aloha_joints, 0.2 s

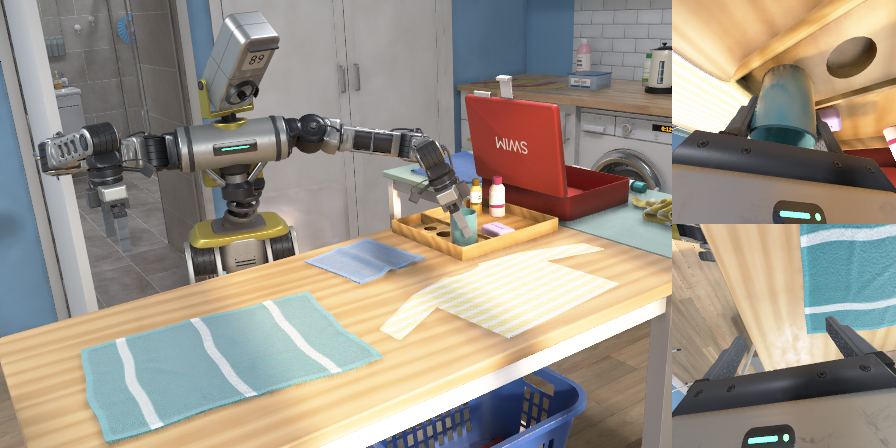R joints 106 45 -91 72 -82 104 -78, 521 -308 201, 0 0 -100, 96 28 0, 110. L joints 34 75 -28 100 54 -93 75, 434 522 64, 20 38 -90, -87 49 1, 66. Torso joints 382. Base. Camera 1960 -198 650, -92 23 -32, 26 96 -7
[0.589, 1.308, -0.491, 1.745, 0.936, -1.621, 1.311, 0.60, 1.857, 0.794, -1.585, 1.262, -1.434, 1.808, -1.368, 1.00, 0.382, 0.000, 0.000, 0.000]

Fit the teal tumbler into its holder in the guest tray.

[0.580, 1.307, -0.494, 1.744, 0.932, -1.610, 1.316, 0.53, 1.857, 0.795, -1.585, 1.263, -1.434, 1.808, -1.368, 1.00, 0.382, 0.000, 0.000, 0.000]
